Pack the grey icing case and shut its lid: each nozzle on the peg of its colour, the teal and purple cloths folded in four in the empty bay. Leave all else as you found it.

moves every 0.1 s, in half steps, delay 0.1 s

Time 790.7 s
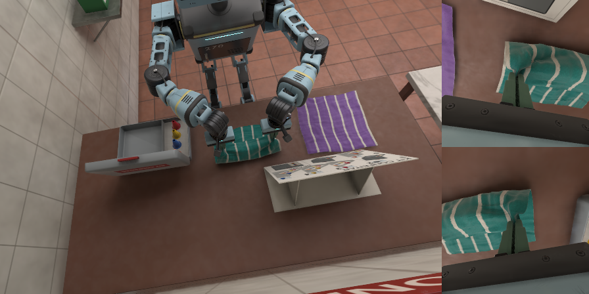C563 R470733364498599511402500483002e416676410 L528732374498599511402500483003e569679434

R490518558531500505500e502508499 L490518558531500505500
R494510536519500503500e500508500 L494512536519500503500
R498504514
hold
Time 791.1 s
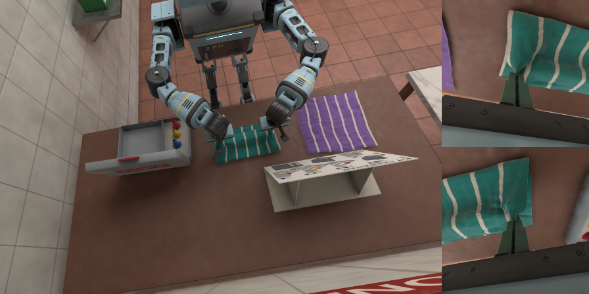C563 R469735372495597525402500483002e416678410 L527735382496597526402500483003e569681434

hold
hold
hold
R500502503 L500502503
R496512515492502499500 L498512514492502499500
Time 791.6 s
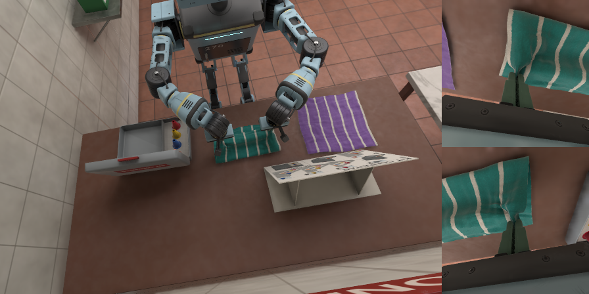C563 R469735372495597525402500482002e415678410 L527735382496597525402500483003e569681434

R493524532483502497500 L495524528481502497500
R491530543477504494500 L494530536476504497500
R490532546477504494500 L493532539476504497500
R490532541479504495500 L492532535479504498500
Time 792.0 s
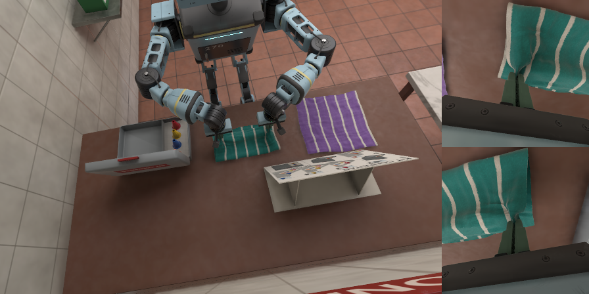C563 R467741380498600510401500485002e402678411 L526741389499599510401500485003e579683439

R492532535483502497500 L493532529482502498500e529504517
R496532525489502498500 L497532519489502498500
R499532516494502499500 L498532511494500499500
R500534507 L497534507
